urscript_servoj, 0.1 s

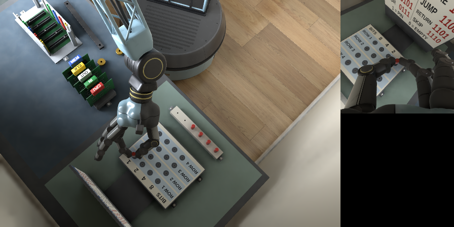R joints 15 82 31 88 23 -33 29, 900 104 878, 67 7 -74, 22 -97 11, 5, tips 0 -16 175, 30 96 176, 0 13 178, -30 98 176. Torso joints 796. Base. Camera 1048 215 1783, -30 -4 -95, -28 96 4
servoj([0.2691, 1.4334, 0.5357, 1.5444, 0.3998, -0.5694, 0.5069])
rq_move(246)
set_thumb([0.000, -0.016, 0.175])
set_index([0.030, 0.096, 0.176])
set_middle([0.000, 0.013, 0.178])
set_ring([-0.030, 0.098, 0.176])
set_torso([0.796])
set_base([0.000, 0.000, 0.0000])

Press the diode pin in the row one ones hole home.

servoj([0.2691, 1.4477, 0.5359, 1.5361, 0.3903, -0.5731, 0.5095])
rq_move(255)
set_thumb([0.000, 0.002, 0.167])
set_index([0.030, 0.095, 0.176])
set_middle([0.000, -0.016, 0.163])
set_base([0.000, 0.000, 0.0001])
